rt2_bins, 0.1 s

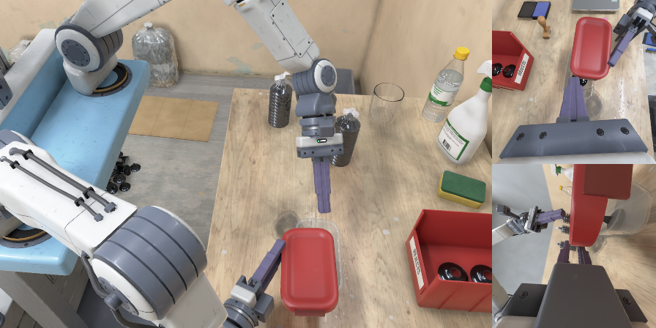R 700 -152 93, 43 90 -6, 12 -12 -99, 15. L 781 -74 137, 15 -67 -73, -98 -21 -1, 0. Camera 667 -532 767, -5 66 -75, 100 8 0

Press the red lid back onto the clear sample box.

0 128 133 127 130 125 128 255 128 128 128 128 128 128 255
